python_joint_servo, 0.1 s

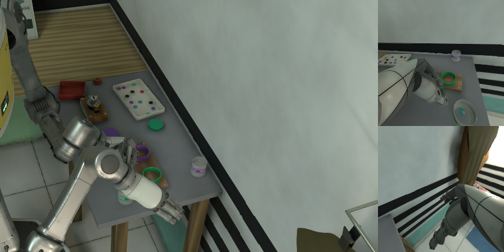R joints 17 37 -26 136 9 -97 94, 570 -242 1014, 32 38 -87, 77 -64 0, 104, tips 9 -10 133, 25 112 135, 7 113 135, -11 113 131. L joints 12 6 -60 113 -33 -103 115, 484 3 873, 38 -30 -88, -63 -78 0, 2, tips 17 -37 122, 19 -63 124, 7 -48 69, -11 -46 61. Torso joints 788. Camera 455 -1177 2162, 12 73 -67, 99 -6 12
right.servo_j([0.297, 0.645, -0.455, 2.370, 0.156, -1.691, 1.647])
right.gripper.move(0.104)
right.move_thumb(0.009, -0.010, 0.133)
right.move_index(0.025, 0.112, 0.135)
right.move_middle(0.007, 0.113, 0.135)
right.move_ring(-0.011, 0.113, 0.131)
left.servo_j([0.211, 0.111, -1.050, 1.968, -0.573, -1.800, 1.999])
left.gripper.move(0.002)
left.move_thumb(0.017, -0.037, 0.122)
left.move_index(0.019, -0.063, 0.124)
left.move_middle(0.007, -0.048, 0.069)
left.move_ring(-0.011, -0.046, 0.061)
torso.move(0.788)

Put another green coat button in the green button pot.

left.servo_j([0.238, 0.074, -1.109, 1.922, -0.554, -1.744, 1.989])
left.gripper.move(0.000)
left.move_thumb(0.018, -0.042, 0.120)
left.move_index(0.020, -0.057, 0.121)
